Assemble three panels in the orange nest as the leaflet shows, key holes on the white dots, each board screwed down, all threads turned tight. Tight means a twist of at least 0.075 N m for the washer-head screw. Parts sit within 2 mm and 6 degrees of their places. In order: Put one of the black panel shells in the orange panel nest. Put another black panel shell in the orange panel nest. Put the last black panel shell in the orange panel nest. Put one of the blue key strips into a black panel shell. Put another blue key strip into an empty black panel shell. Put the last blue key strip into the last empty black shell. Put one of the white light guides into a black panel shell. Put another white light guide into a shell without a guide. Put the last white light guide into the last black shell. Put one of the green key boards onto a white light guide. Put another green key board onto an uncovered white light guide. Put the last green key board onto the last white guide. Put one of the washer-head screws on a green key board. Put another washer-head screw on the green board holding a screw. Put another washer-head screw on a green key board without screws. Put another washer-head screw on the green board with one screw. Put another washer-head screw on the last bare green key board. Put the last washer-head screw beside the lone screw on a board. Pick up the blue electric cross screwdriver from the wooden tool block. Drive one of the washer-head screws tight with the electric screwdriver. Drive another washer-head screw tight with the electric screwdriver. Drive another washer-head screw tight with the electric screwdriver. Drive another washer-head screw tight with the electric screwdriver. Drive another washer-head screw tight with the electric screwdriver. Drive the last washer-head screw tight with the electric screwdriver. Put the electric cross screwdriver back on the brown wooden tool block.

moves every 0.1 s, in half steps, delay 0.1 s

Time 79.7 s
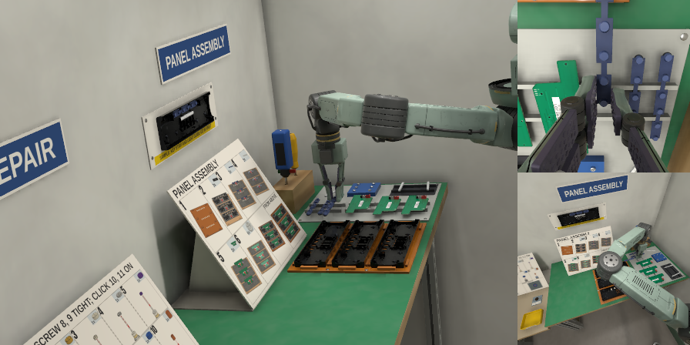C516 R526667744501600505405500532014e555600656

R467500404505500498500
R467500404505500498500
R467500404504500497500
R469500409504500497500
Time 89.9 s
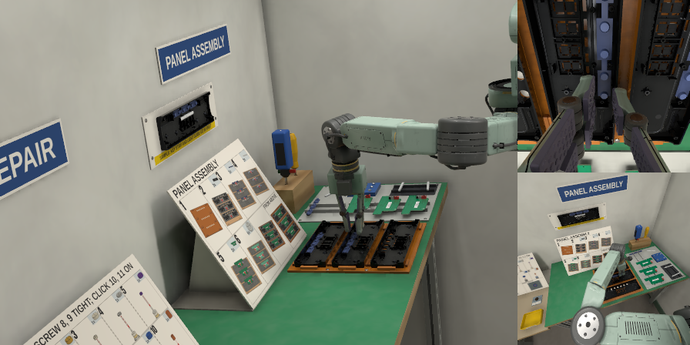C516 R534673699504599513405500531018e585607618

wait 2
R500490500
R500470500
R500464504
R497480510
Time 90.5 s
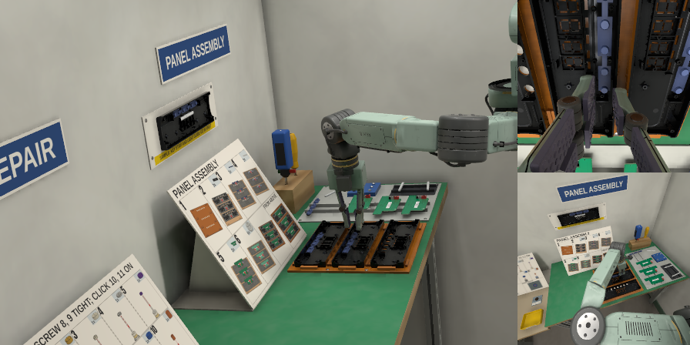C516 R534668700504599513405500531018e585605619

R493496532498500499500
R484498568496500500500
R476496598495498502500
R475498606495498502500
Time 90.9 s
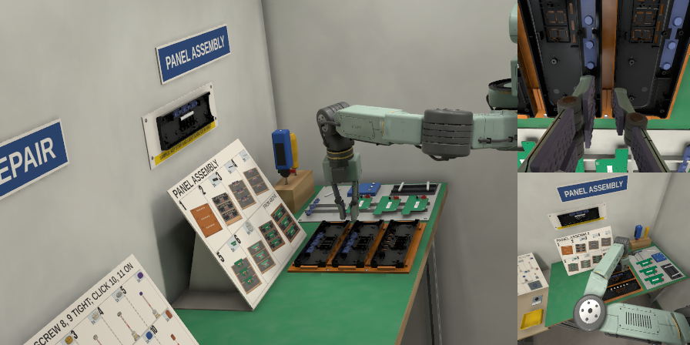C516 R531667713504599510405500531018e574602628

R477502607495498502500
R475502610496498503500
R474502612496498504500
R475502610496498504500
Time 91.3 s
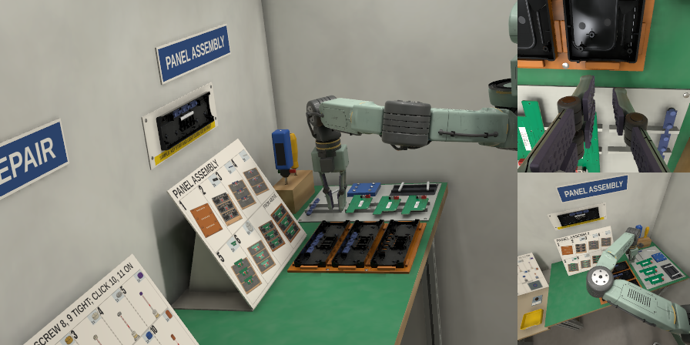C516 R526667736503600506404501529018e559600649

R475502610496500503500
R474502607496500503500
R476502604496498503500
R475502601496498503500
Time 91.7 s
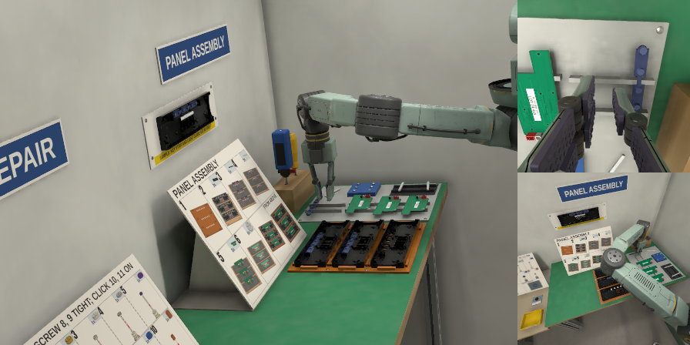C516 R520668759501600502404501528018e550601673

R480502586496498503500
R485502562
R490502538499500502500
hold
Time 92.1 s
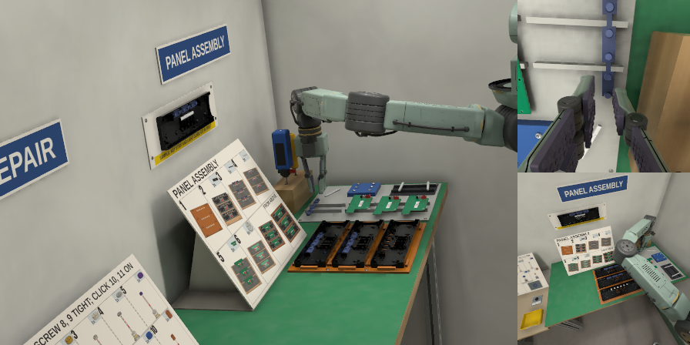C516 R517668774501600500404501528018e547602689

R499500502
hold
hold
R501516507
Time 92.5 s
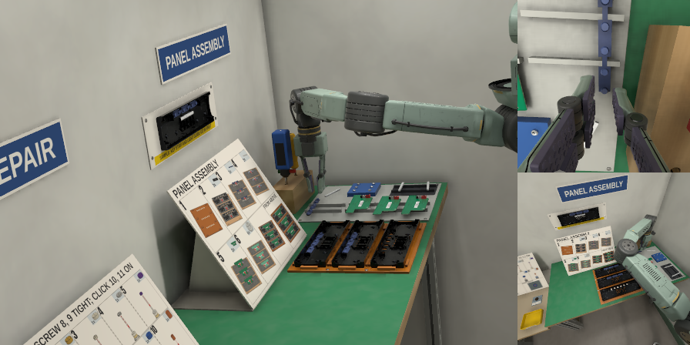C516 R517668774500600500404500528018e547602689

R505530513
R504536511500500500503
R502530505
R502518501
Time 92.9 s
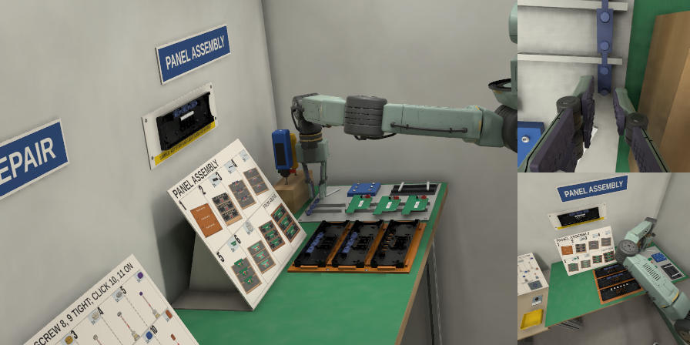C516 R517674776500600500404500528021e547605691

hold
hold
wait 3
R500500500500500500489
hold
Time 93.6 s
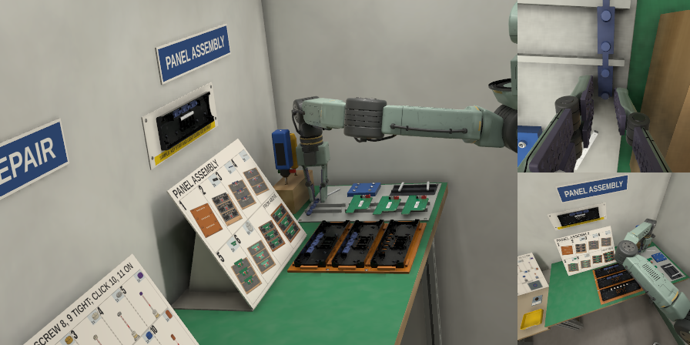C516 R517675776500600500404500528021e547606691

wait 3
R500500500500500500496
hold
hold
R500490500
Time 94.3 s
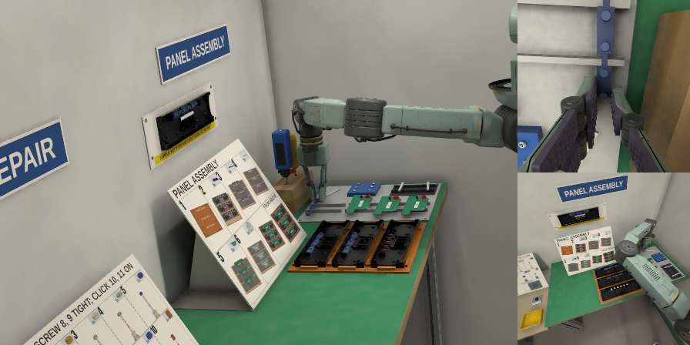C516 R517675776500600500404500528013e547606691

R500472500
R507460481
R522466451503500499500
R535478424
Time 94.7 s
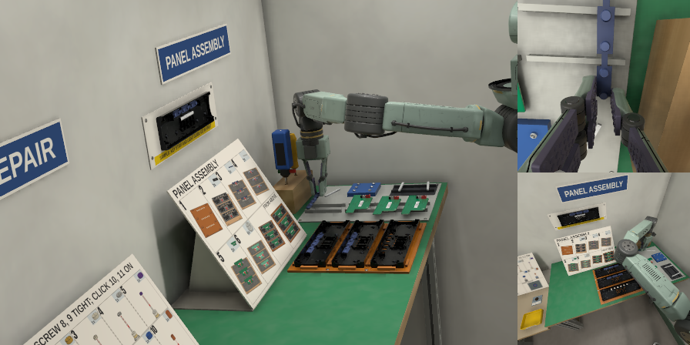C516 R519669771500600501404500528013e548602685

R541490411504502497500
R543498408504502497500
R545500404504502497500
R544500406504502497500
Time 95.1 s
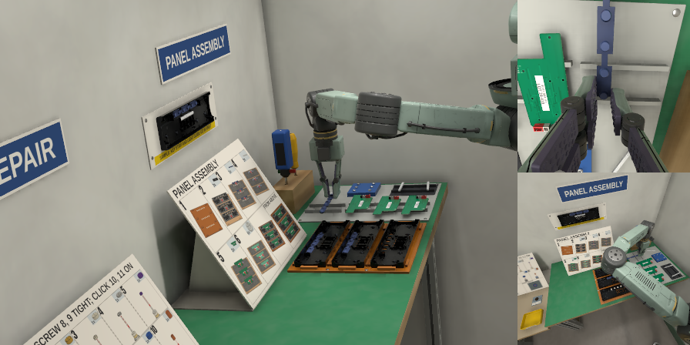C516 R527667754500600504404499529013e551599668

R544500406
R544500406503500495500
R545500404504502496500
R545500404504502497500
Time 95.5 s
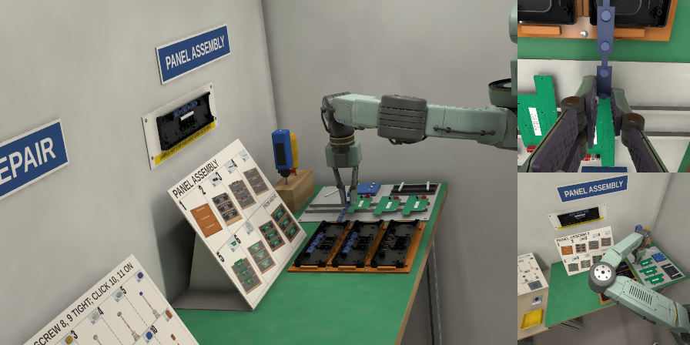C516 R538667732502600507405499530013e565599641

R544500406504502497500
R544500406
R544500406504502497500
R543500408504502497500
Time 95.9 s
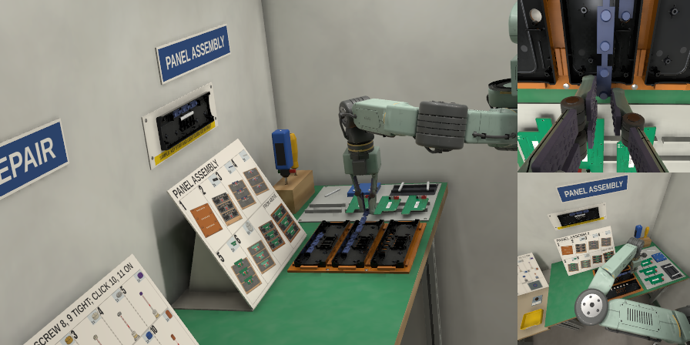C516 R548667711502599510405499531013e582601622

R540500415504500497500
R533500429502500496500
R525500445
R515500469501502498500
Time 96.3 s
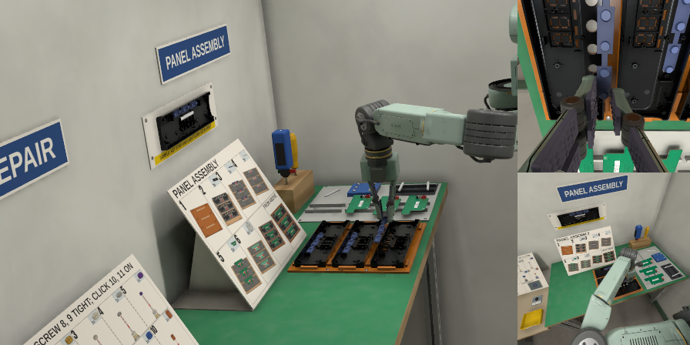C516 R555667696504599513405500531013e600604611

R506502487
hold
hold
hold
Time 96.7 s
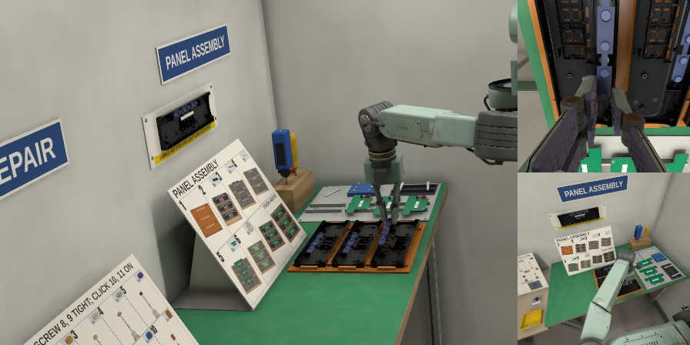C516 R556667694504599513405500532013e601605610

hold
R500508500500498500500
R500516500498498499500
R500518500498498499500
R500514500
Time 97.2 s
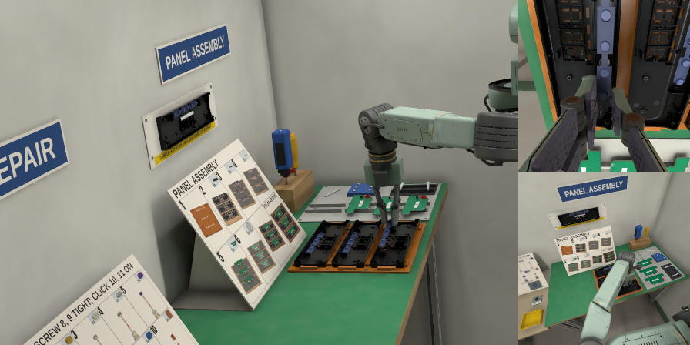C516 R556669694505599512405501531013e601605610

R500514500
R500512500
R500508500
hold
